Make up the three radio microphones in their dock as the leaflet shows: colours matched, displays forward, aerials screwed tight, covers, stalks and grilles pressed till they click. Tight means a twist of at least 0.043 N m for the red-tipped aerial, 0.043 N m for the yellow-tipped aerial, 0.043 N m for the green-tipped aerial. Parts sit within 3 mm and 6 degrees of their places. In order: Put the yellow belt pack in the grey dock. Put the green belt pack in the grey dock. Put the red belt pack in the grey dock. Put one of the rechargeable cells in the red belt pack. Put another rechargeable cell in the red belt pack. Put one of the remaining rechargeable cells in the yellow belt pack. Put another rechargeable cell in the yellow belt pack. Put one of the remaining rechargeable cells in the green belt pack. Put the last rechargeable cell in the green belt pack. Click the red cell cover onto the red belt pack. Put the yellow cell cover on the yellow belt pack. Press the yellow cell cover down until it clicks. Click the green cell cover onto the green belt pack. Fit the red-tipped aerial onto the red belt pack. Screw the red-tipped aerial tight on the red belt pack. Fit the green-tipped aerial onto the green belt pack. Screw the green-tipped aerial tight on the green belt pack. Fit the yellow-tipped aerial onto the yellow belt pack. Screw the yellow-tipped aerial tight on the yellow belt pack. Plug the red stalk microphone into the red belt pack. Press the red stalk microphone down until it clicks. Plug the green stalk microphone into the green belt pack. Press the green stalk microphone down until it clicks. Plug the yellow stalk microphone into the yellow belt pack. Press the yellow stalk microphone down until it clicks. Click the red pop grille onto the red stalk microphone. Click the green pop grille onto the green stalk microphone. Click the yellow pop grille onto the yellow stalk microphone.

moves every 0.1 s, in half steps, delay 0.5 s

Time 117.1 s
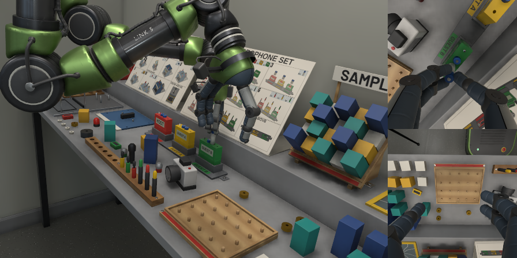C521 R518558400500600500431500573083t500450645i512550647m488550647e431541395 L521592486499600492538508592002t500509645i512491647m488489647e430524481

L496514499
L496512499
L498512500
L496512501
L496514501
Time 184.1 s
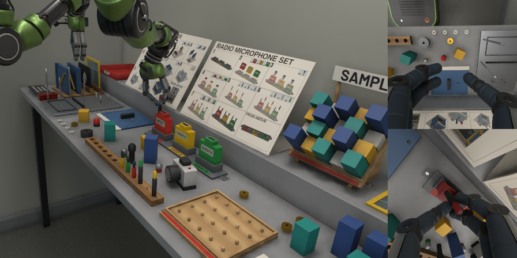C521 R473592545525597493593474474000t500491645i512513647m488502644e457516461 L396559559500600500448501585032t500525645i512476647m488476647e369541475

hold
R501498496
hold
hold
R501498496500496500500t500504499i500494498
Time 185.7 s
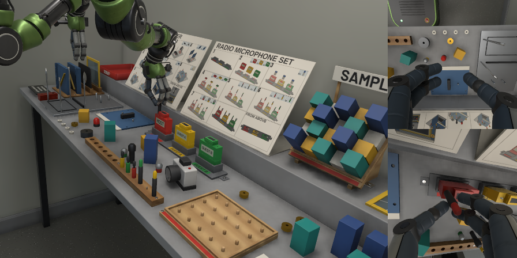C521 R473592545522597488585475453013t500484645i512518647m488509645e456516460 L396559559500600500448500585032t500525645i512476647m488476647e369541475

R506496499498354500500m500501500
R504498499498354500500
R504498501498356500500
R504498501498356500500
R504496503498356500500
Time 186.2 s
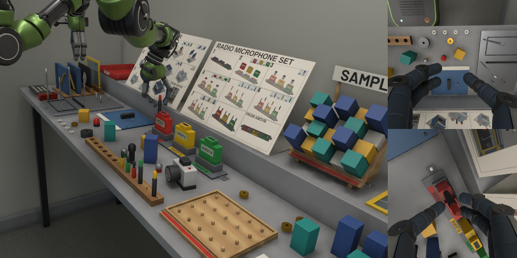C521 R475592545524597510590474536020t500480645i512518647m488517647e458514463 L396558559500600500448500585032t500525645i512476647m488476647e370541475

R502498502498354500500
R499496504498354500500
R497498504498354498500
R497498504500354498500
R496498501500354498500
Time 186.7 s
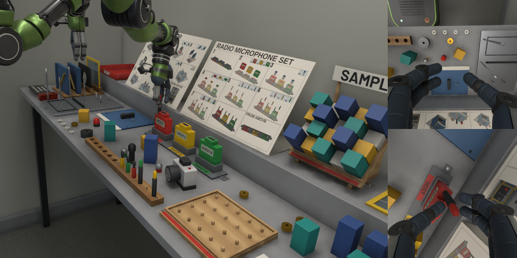C521 R476592546501597526505474596020t500480645i512518647m488518647e458509468 L396559559500600500448500585032t500525645i512476647m488476647e369541475

R494496501500354498500
R492498499500356498500
R492498501500356498500
R492498499500358498500
R494498497502366498500
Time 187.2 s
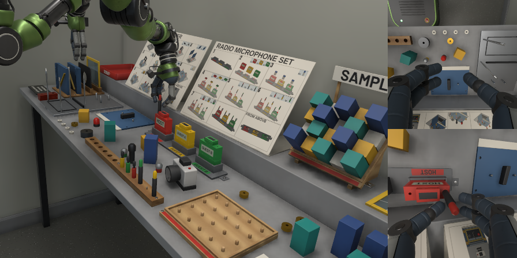C521 R475592548478597514419474553020t500480645i512518647m488518647e456509467 L396559559500600500448501585032t500525645i512476647m488476647e369541475

R494498497502380498500
R497498495502404500500
R499498496502428500500
R499498496502458500500
hold
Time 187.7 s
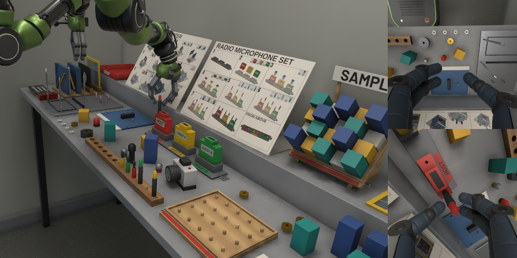C521 R473592548477597488413474458020t500480645i512518647m488518647e455514463 L396558559500600500448500585032t500525645i512476647m488476647e369541475

hold
R501498496500498500500
hold
hold
hold
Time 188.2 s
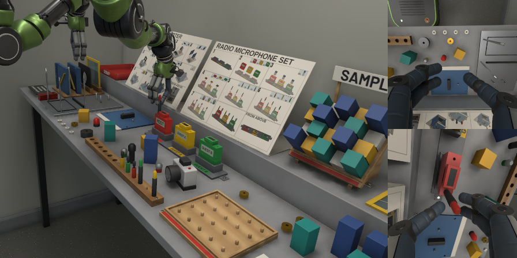C521 R473592547487597479450475417020t500480645i512518647m488518647e455516461 L396559559500600500448500585032t500525645i512476647m488476647e369541475

Rt500504500i500494500m500495500
hold
R499498496500502500500t500504500i500494500m500495500
Rt500504500i500494500m500495500
Rt500504501i500494500m500495500
R500498498500502500500t500504500i500499499m500495500
R500498498500504500500t500499500m500494500
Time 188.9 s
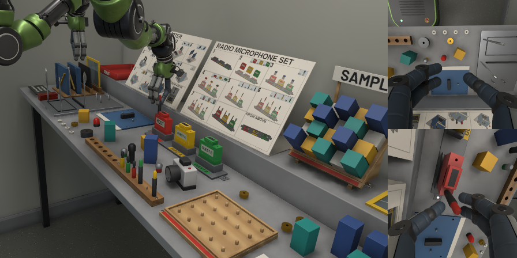C521 R473592547488597478451475416016t500482645i512515647m488516647e455516461 L396559559500600500448500585032t500525645i512476647m488476647e369541475

R500500498500506500500t500502499i500496498m500499499
R500498498500512500500t500506498i500492498m500498498
R501498496500522500500t500510496i500490497m500496497
R503498496502544500500t500511495i500488496m500494497
R505498497500568500500
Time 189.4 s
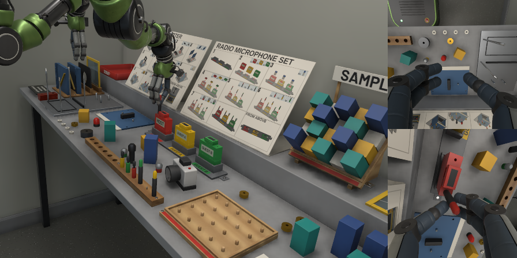C521 R473592547487597478450475417007t500487646i512511648m488509647e455516461 L396558559500600500448500585032t500525645i512476647m488476647e369541475

R505498497500598500500t500509496m500497499
R506498497500624500500
R508498497500638498500i500487495
R509498495500646498500
R509498493500648498500
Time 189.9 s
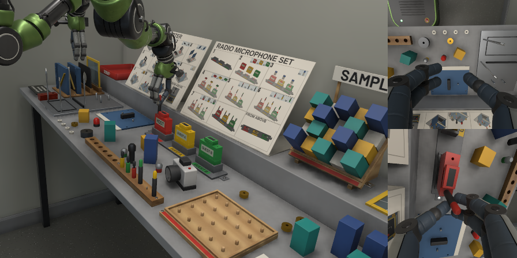C521 R473592547483597481437475427000t500489645i512511647m488503644e455516462 L396559559500600500448501585032t500525645i512476647m488476647e369541475

R507498491500648498500
R505498491498648498500
R504498488498648500500
R504498488498648500500
R502498486498648500500
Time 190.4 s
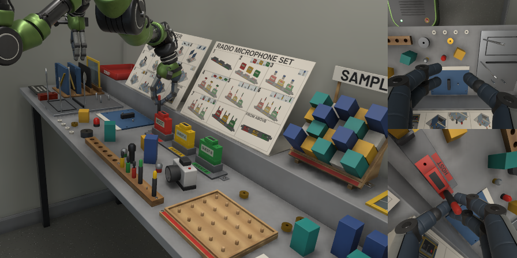C521 R474592547474597498404474494000t500489644i512511647m488501643e455513464 L396559559500600500448500585032t500525645i512476647m488476647e369541475

R500498486498648500500
R496498485500648502500
R496498487500648502500
R493498489500648502500
R493498491498648502500
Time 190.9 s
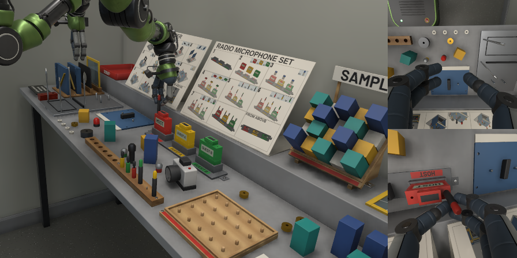C521 R475592547488597523456474586000t500489644i512511647m488501643e457509468 L396559559500600500448500585032t500525645i512476647m488476647e369541475

R491498493498648502500
R491498495500648502500
R488498496500648502500
R490498499500648500500
R490498501500646502500
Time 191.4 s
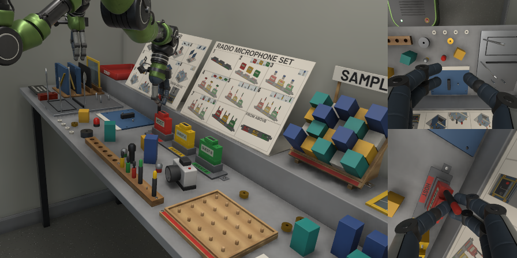C521 R475592545514597522554474580000t500489644i512511647m488501643e458511465 L396558559500600500448500585032t500525645i512476647m488476647e369541475

R492500501502636500500
R494498503502622500500t500508497i500487494
R494498501502598500500
R496498501502572500500
R498498500502544500500
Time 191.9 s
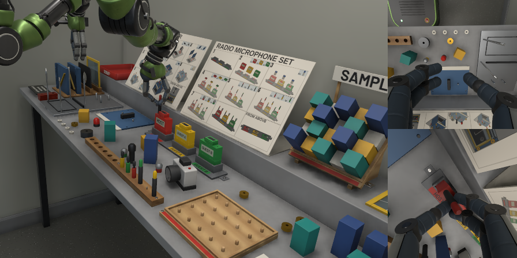C521 R474592545526597498596474493000t500489644i512511647m488501643e457515462 L396559559500600500448501585032t500525645i512476647m488476647e369541475

hold
hold
hold
hold
R501498496500496500500t500506498i500490496
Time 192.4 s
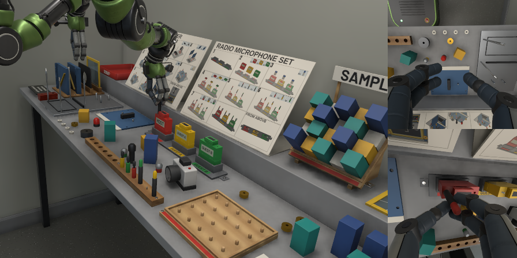C521 R473592545517597481566475429000t500489645i512510647m488501643e456517460 L396558559500600500448500585032t500525645i512476647m488476647e369541475

R499498496500492500500t500502499i500497499
R499498496500480500500t500499500i500501500m500501500
R501500494500468500500t500498500i500502500m500503500
R501500494500446500500t500497500i500503500m500504501
R503500492500424500500t500496500i500504500m500505501
R503498490500398500500t500492500i500506499m500511502
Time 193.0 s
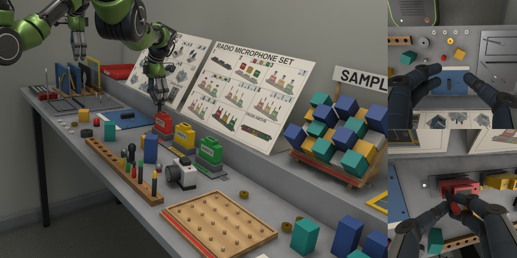C521 R473592545516597481562475426000t500489645i512511647m488501643e456517460 L396559559500600500448500585032t500525645i512476647m488476647e369541475

R503498490500380500500t500494500i500504499m500512502
R503498490500370500500t500498500m500510502
R505498493500364502500
R507498495498362502500m500503501
R506496497498362502500
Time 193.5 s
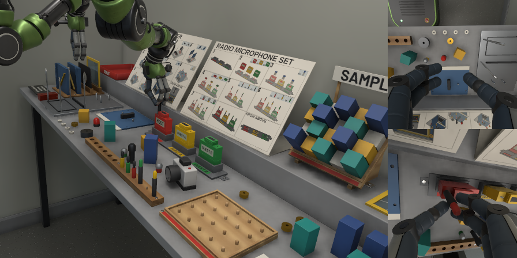C521 R473592545522597487584475451009t500485645i512515647m488505644e457516461 L396559559500600500448500585032t500525645i512476647m488476647e369541475

R506496497498362502500
R505498497498362500500m500501500
R504498499500364500500
R504498501498364500500
R504498503498362500500
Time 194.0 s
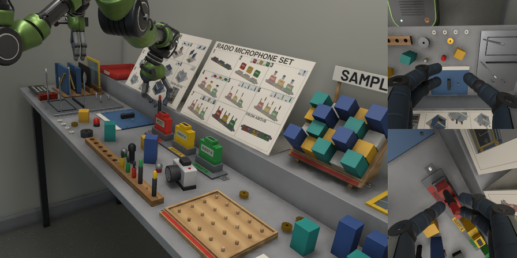C521 R475592544524597511589474539020t500481645i512518646m488517646e458513464 L396558559500600500448500585032t500525645i512476647m488476647e369541475

R501496504498362500500
R502498502498362500500
R499496504498362500500
R500498502500362498500
R497498504500362498500
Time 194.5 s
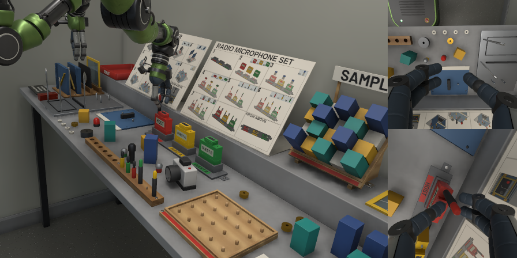C521 R476592545505597525517474595020t500481645i512518646m488518646e458509467 L396558559500600500448500585032t500525645i512476647m488476647e369541475

R496498501500362498500
R494498501500362498500
R494496501500362498500
R492498501500364498500
R492498499500374498500
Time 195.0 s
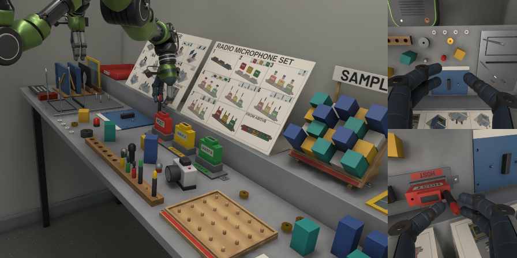C521 R476592547481597518430474567020t500481645i512518646m488518646e456510467 L396559559500600500448501585032t500525645i512476647m488476647e369541475

R494498499502386498500
R496498497502410500500
R499498496502432500500
R499498496502460500500
hold
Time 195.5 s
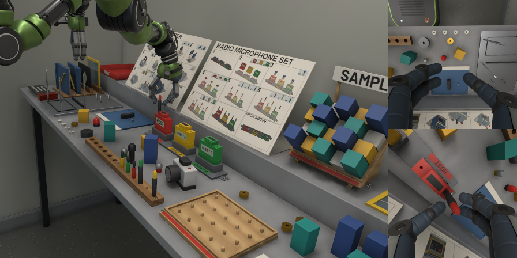C521 R474592547475597494406474479020t500481645i512518646m488518646e455513464 L396559559500600500448501585032t500525645i512476647m488476647e369541475

hold
R498498498500498500500
hold
hold
R501498496
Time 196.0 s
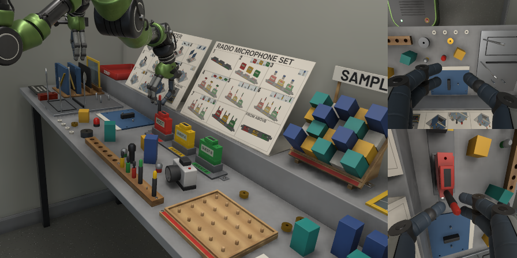C521 R473592547482597483429475434020t500481645i512518646m488518646e455515462 L396558559500600500448500585032t500525645i512476647m488476647e369541475

Rt500504500i500495500m500495500
R499498496
R499498496500502500500t500504500i500495500
Rt500504500i500495500m500495500
Rt500504500i500495500m500495500
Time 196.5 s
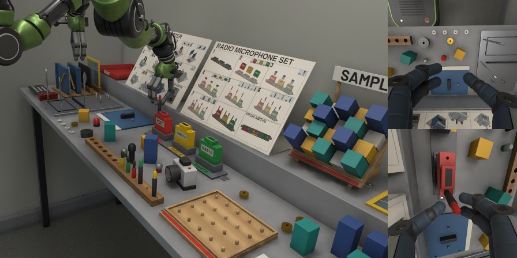C521 R473592547482597482431475432020t500481645i512518646m488518646e455515462 L396559559500600500448500585032t500525645i512476647m488476647e369541475

R498498498500502500500t500504500i500495500m500495500
Rt500499500i500500499m500495500
R500500498500504500500t500498500i500500499m500495500
R500500498500508500500t500504498i500495498m500498499
R500498498500516500500t500514495i500489497m500493496
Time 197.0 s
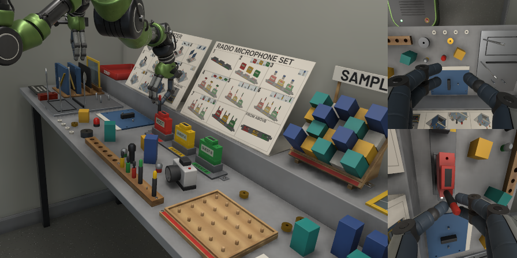C521 R473592547482597483431475432008t500487645i512512647m488511647e455515462 L396559559500600500448500585032t500525645i512476647m488476647e369541475

R503498496500534500500t500520490i500483493m500488493
R503496496500556500500t500520489i500481491m500488493
R505496497502584500500t500518491i500479490
R507496495500612498500t500516492m500494497
R509498495500632498500
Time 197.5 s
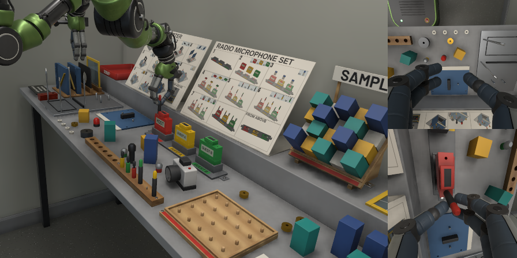C521 R473592547481597483429475435004t500487645i512511646m488505646e455515462 L396559559500600500448500585032t500525645i512476647m488476647e369541475

R509498493500644498500
R507498491500648498500
R505496491500648498500
R504496488500648500500
R504496488498648500500
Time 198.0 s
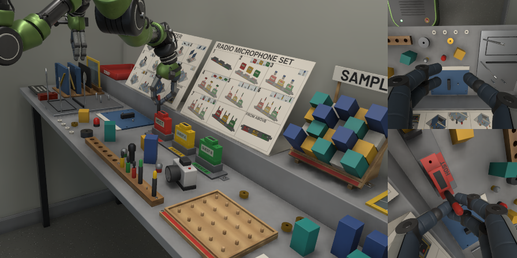C521 R474592547474597497404474489000t500491643i512512647m488498642e455513464 L396558559500600500448500585032t500525645i512476647m488476647e369541475

R502496486498648500500
R500496486498648500500
R498498486500648500500
R496498487500648500500i500478489
R493498489500648502500
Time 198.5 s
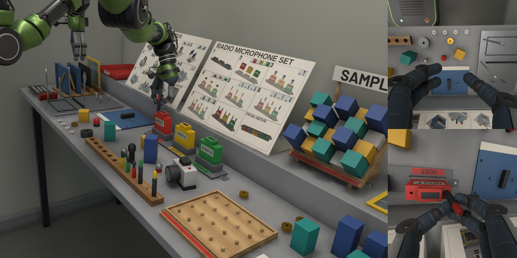C521 R475592547485597521443474578000t500491643i512511647m488498642e456510467 L396559559500600500448500585032t500525645i512476647m488476647e369541475

R491498491500648502500
R491498493500648502500
R491498493500648502500
R491498495500650502500
R490498497502650502500
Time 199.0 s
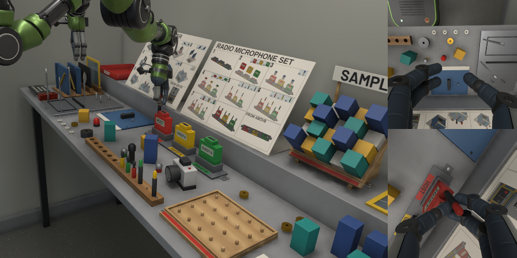C521 R475592545512597523540474588000t500491643i512511647m488498642e457510466 L396558559500600500448501585032t500525645i512476647m488476647e369541475

R490498499502642502500t500515493
R492498501502630502500
R494498501502612502500
R496498501502594500500
R496498501502574500500
